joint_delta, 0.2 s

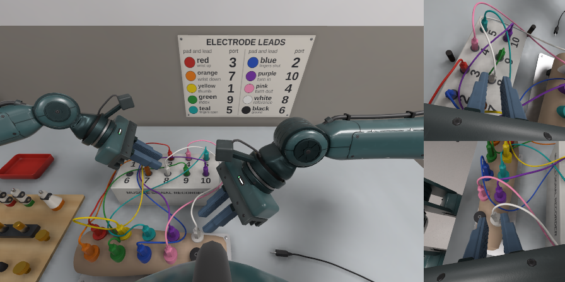R joints 89 43 -96 131 105 -46 -30, 277 7 143, -22 65 -73, 94 33 1, 20. L joints 81 64 -85 116 109 -53 -37, 423 136 142, 10 -67 -74, -99 -16 1, 20. Torso joints 330. Base. Head 0 42. Camera 113 0 484, 74 0 -67, 0 -100 0

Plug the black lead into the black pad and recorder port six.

R549514531486564429483508 L548487511510489443567508
